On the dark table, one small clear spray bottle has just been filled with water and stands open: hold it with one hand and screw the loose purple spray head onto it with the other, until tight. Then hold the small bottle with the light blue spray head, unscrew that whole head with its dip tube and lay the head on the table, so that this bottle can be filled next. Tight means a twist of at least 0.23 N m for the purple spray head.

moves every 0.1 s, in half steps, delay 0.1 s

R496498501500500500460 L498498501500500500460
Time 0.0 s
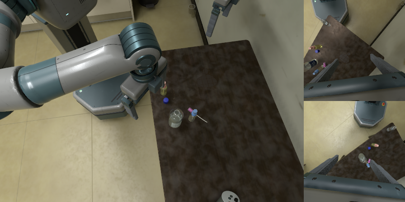C567 R490642309500600500561500579128e406586293 L563661404500600500561500579128e545603487

R484498508500500500460 L493504487500500500460
R466498516500500500460 L486514467498500501460
R442498527500500500460 L477526442498502501460
R424498536500500500460 L470536422496502501460
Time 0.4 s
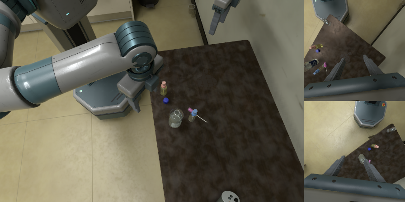C567 R485642312500600500561500579049e403586292 L562663399499600499562501579048e545604483

R409498543500500500486 L465544408496504501481
R398498549 L462548399494504502500
R394498553e428496481 L460552393494506502500
R390498556e426494484 L459552391492506503500
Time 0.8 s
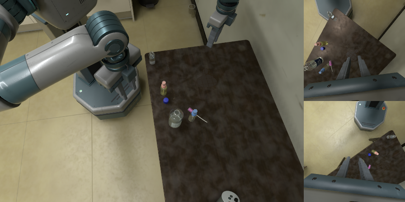C567 R469642319501600499561500579035e390586288 L556671382498600497564504577029e545608469

R394498555e434496487 L459554389493506505500
R402500552e441500489 L459552391492504503500
R412498546e448502491 L459554391492504503500
R425498539e456500495 L461554391492504503500
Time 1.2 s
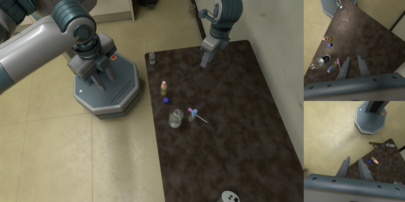C567 R452642328501600499561500579035e379585286 L549681363495600494566508575029e541614452

R444498528 L462558393492506503500
L463560396492506503500
R488498508 L463566403
L466572410494504502500
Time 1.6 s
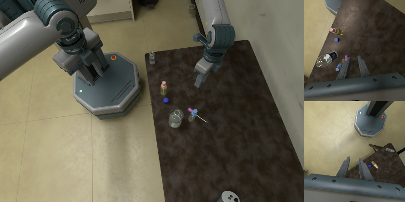C567 R445642331500600499561500579035e374585285 L543692344492599491568512573029e534621435

L471576423
L477574442496502499500
L485566463
L491554480
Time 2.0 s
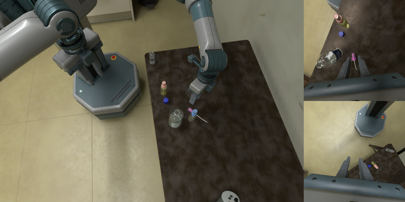C567 R445642331500600500561500579035e374585285 L538705333491599490569513571029e527629423

L495538491
L497522499
L498510501
hold
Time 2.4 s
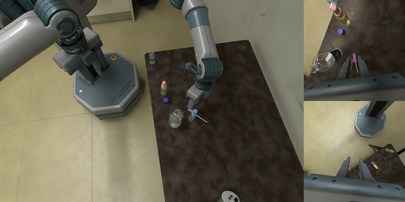C567 R445642331500600500561500579035e374585285 L538710331492599489569514571029e525632421

hold
L499498503
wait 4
R499496504 L499496504
L498496507
R500496506
hold
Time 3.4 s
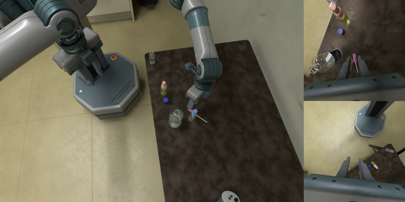C567 R445642331500600500561500579035e374584286 L538711331492599489569514571029e525632422

R499498504
hold
L499496503
L499500503
L498518501
L497540497
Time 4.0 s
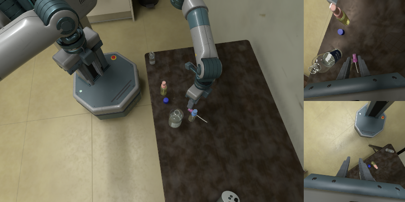C567 R445642332500600500561500579035e374584286 L538711331492599489569514571029e525632422

L496556495
L496558495
L497550497497500499500
L495538498
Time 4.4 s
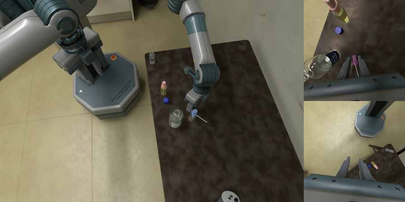C567 R445642331500600500561500579035e374584286 L537720330492599489569514571029e522638419

L498522501
L499508503
hold
L499498503500500500497
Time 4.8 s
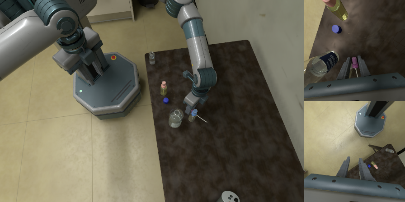C567 R445642332500600500561500579035e374584286 L537724330492599488569514571029e521640419

hold
L499498503500500500497
hold
L499498504500500500497
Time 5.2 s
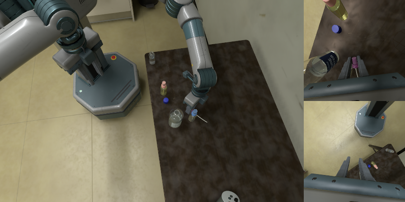C567 R445642331500600500561500579035e374584286 L537724330492599488569514571023e521640419

hold
L499496503500500500497
L499496503
L499498503500500500497
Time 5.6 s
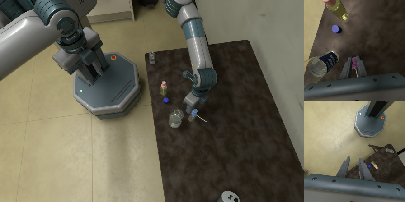C567 R445642332500600500561500579035e374584286 L537724330492599489569514571018e521640418

hold
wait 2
L501480510
L506462517
L509436520499498503500
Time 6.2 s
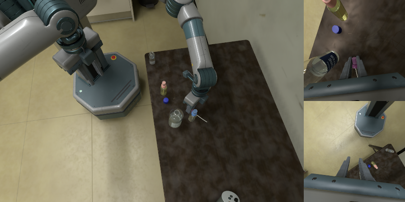C567 R445642331500600500561500579035e374584286 L537722331492599489569514571017e522638420

L506418517498494507500
L502404512498486518500
L494394508497480529500
L491394510496474536500
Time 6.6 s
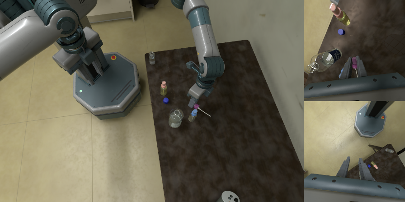C567 R445642332500600500561500579035e374584286 L538707333485598487563520575017e527631424

L487396511496472537500
L480408520497472539500
L473418531497472539500
L464432542495472540500
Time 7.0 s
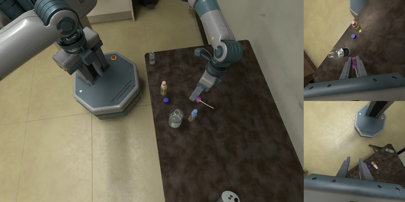C567 R445642331500600500561500579035e374584286 L535690335466592480543534584017e531627430

L461446552495472540500
L457462558495472540500
L456474560497472539500
L454482561497472539500e526540597
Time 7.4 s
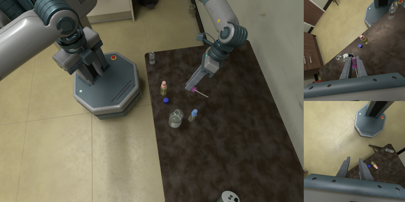C567 R445642332500600500561500579035e374585286 L528683344450582470519544588017e538632446

L454488561497472539500
L455490558495472540500
L457492558495472540500
L457492558495472540500
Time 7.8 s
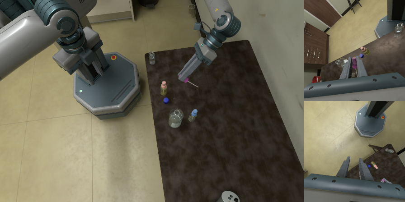C567 R445642332500600500561500579035e374584285 L520681354439568459493547588017e541640465

L459490557495472540500
L459490557495474540500
L461490556495474540500
L461490556495472540500
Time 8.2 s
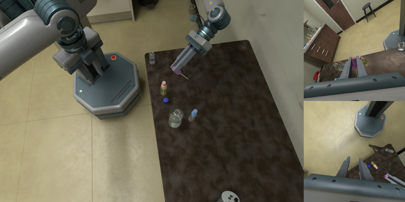C567 R445642332500600500561500579035e374584285 L513679363433552446467545583017e540648483

L461490558497472539500
L459488559497472539500e476532606
L459488559495472540500
L460488561495472540500
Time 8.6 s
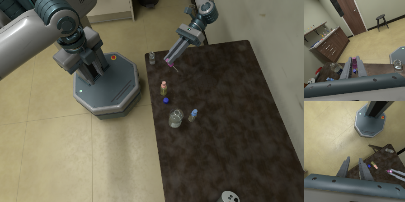C567 R445642332500600500561500579035e374584285 L507678373434535433444536574017e536654502

L461490563495472540500
L461490565494474538500
L460490567494474538500
L458488572494472538500
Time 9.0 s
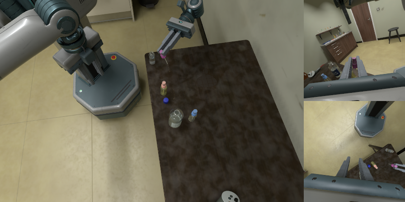C567 R445642332500600500561500579035e374584285 L500676384440518422425523562017e528658521

L455490576496472537500
L457490575496476536500
L460492567496480531500
L468494554497484522500
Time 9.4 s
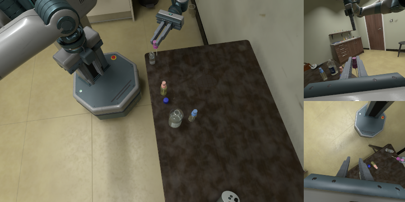C567 R445642332500600500561500579035e374585285 L493675397451505413413507549017e517659539

L474496541497488516500
L483496525
L490498514498498505500e493496511
L496496506499500503500e501496502
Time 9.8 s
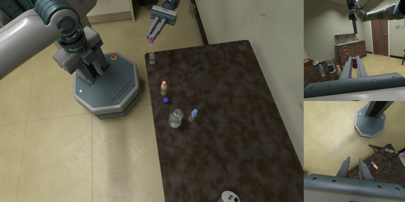C567 R445642332500600500561500579035e375585285 L490674403456500410410501544017e512659546

L496498501
hold
hold
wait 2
L497500499
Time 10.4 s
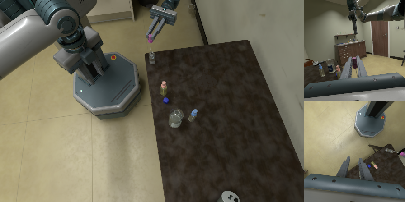C567 R445642332500600500561500579035e375584285 L490674403456500410410500544017e512659546

hold
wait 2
L501504497
L505510496502500499500
L507518495
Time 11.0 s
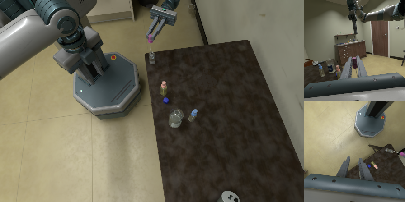C567 R445642332500600500561500579035e375584285 L490675402456500410410500544017e513659546

L505524496
L501534497502500499500
L496544499
L494552502
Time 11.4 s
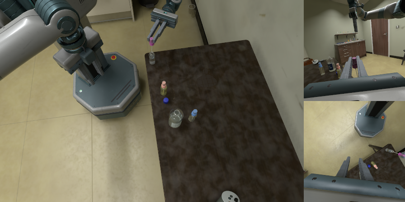C567 R445642332500600500561500579035e375584285 L491680402455501410410500545017e512662544

L492556503
L494554502
L494550502
L498540501
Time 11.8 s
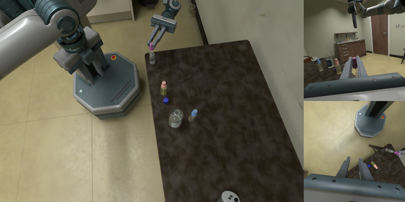C567 R445642332500600500561500579035e375584285 L490690402455501410410500545017e509668543

L498530501
L498518501
hold
L498502501
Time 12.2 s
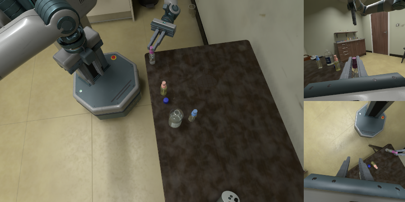C567 R445642332500600500561500579035e375584285 L490695402455501410410500545017e507670543

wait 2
L499500503
hold
L499504503
L498506501
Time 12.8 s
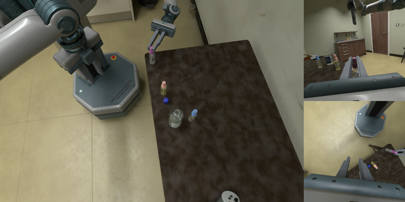C567 R445642332500600500561500579035e375584285 L490695402455501410410500545017e507670543

L498510501
L498510501
L498510501
L498508501
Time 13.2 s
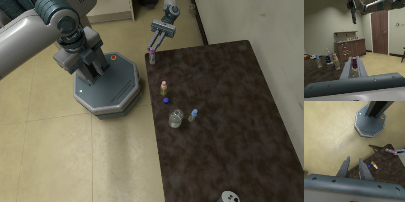C567 R445642332500600500561500579035e375584285 L490697402456501410410500544017e506672543

hold
hold
L498502501500500500530
hold
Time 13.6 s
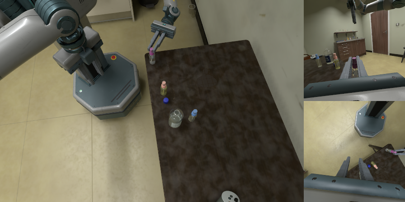C567 R445642332500600500561500579035e375584285 L490698402455501410410500545017e506672542

hold
hold
L498502501502500499500
L497520497508500497500
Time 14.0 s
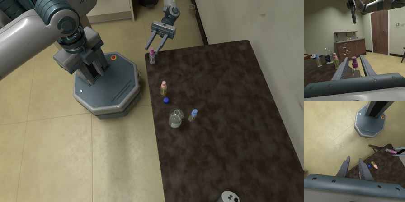C567 R445642332500600500561500579035e375585285 L490698402456501410410500544047e506672542

L496542495514500493500
L495564491523500488500e531480480
L495578491528500484500e542472475
L495576491528500484500e541474473
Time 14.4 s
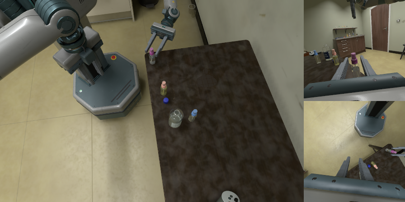C567 R445642332500600500561500579035e375584285 L489706401456511411410500545047e510670540

L498564494523500488500
L497540499514500493500
L498518501
hold
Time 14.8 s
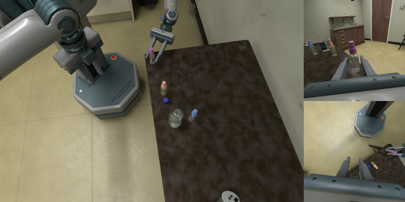C567 R445642332500600500561500579035e375584285 L489717400457525413410500545047e514668537

hold
hold
L500498500502500499492
hold
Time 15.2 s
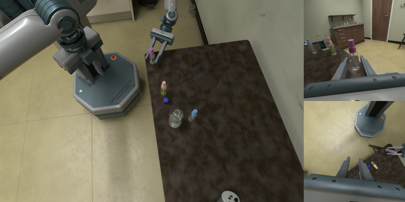C567 R445642332500600500561500579035e375584285 L489717400457526413410500545045e514667537

L498498501
L496500501500500500492
hold
L498500501500500500492
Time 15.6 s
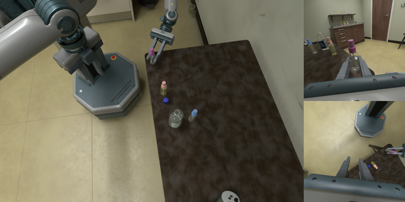C567 R445642332500600500561500579035e375584285 L489717400457526413410500544032e514667537

hold
L498500501500500500492
hold
hold
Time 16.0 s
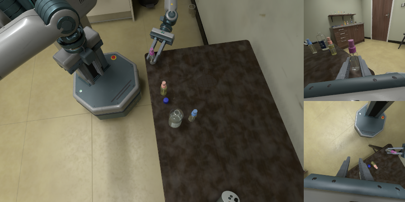C567 R445642332500600500561500579035e375585285 L489717400457526413410500544031e514667537

R510508522500492500500
R525520542500484500500
R541534566500474500500
R550542580500466500500e596510515
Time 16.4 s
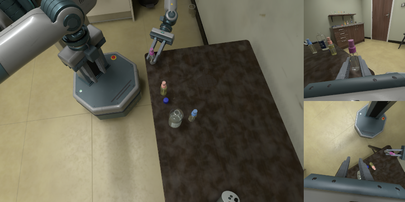C567 R448645338500600500555501584035e382585286 L489717400457526413410500544031e514667537

R554544587502458499500e605510522
R554546587502454499500e607512528
R552544586501452497500
R550542582501452497500
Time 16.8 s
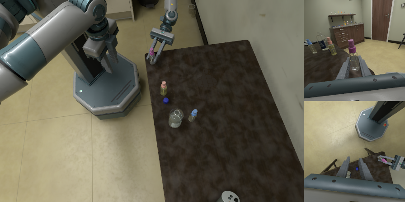C567 R458653353500600500531500595035e401587291 L489717400457526413410500544031e514667537

R547540579499452498500
R546540577500452500500
R546540575500452500500e589524541
R546538575502452499500
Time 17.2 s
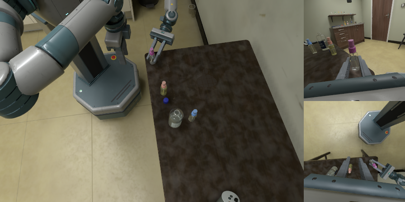C567 R467660366499600499502501600035e418591298 L489717400457526413410500544031e514667537

R545538573501452497500
R545538573501452497500
R546540575501452497500
R546540577500452500500
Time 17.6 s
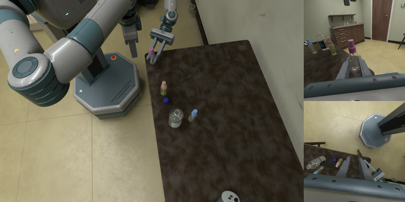C567 R475667379500600500473500596035e432596307 L489717400457526413410500544031e514667537

R547542579500452500500e575532561
R550546580500452500500e571530564
R550556580501452497500
R547564579501454497500
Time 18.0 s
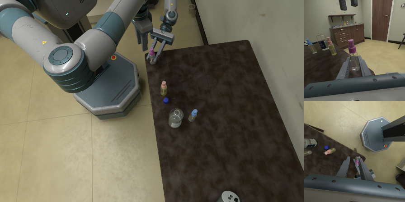C567 R484676393499600500446500584035e445602318 L489717400457526413410500544031e514667537

R541572566501458497500
R531572553501466497500
R520566531499476498500
R509552518499486498500
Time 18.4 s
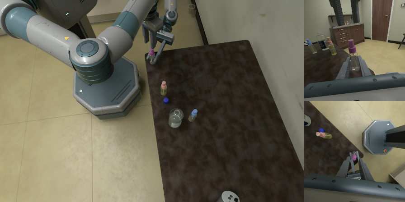C567 R490688403499600500429500571035e453611328 L489717400457526413410500544031e514667537

R502534506
R499518503
hold
R498502501
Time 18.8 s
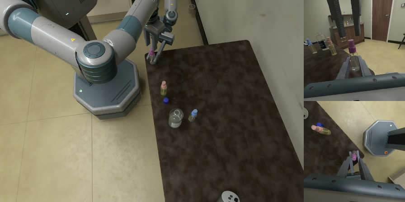C567 R491693404500600499427500569035e454614329 L489717400457526413410500544031e515667537

hold
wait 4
R494498496
hold
hold
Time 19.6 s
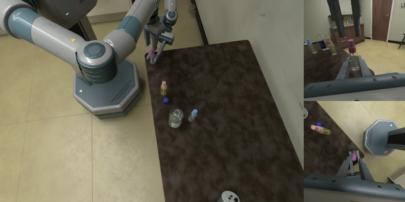C567 R491693404500600499427500569035e454614328 L489717400457526413410500544031e515667537

hold
hold
R499516498
R499534498
R499548498
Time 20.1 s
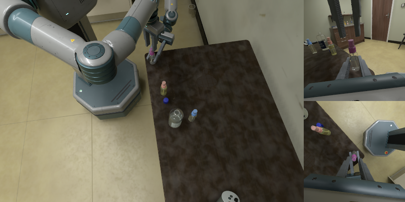C567 R491695403500600499427500569035e454616328 L489717400457526413410500544031e515667537

R499548498
R497542499
R498536501
R498522501
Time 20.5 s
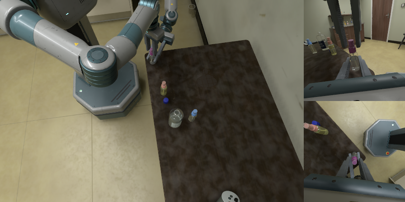C567 R491703403500600500427500569035e454621329 L489717400457526413410500544031e515667537

hold
hold
R497498499502500499493
hold
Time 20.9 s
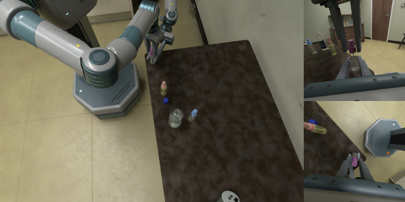C567 R491705403500600499427500569032e454622329 L489717400457526413410500544031e515667537

R497498499500500500493
hold
R498498501500500500493
hold
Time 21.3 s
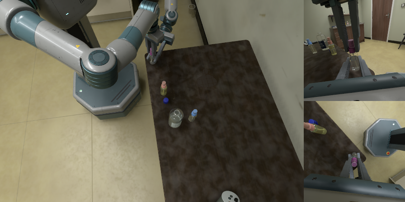C567 R491705403500600500427500569023e454622329 L489717400457526413410500544031e514667537

hold
hold
R497498499500546500500
R497500499500592500500
